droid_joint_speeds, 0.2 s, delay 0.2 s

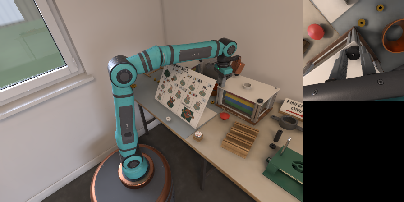R joints 12 5 93 0 82 7, 692 -137 170, 0 0 -100, 33 95 0, 24. Base. Camera -32 -697 754, 33 73 -60, 85 -51 -15

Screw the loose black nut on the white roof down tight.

[0.00, -0.01, 0.01, 0.00, -0.03, 0.94, 0.87, 0.000, 0.000, 0.00]
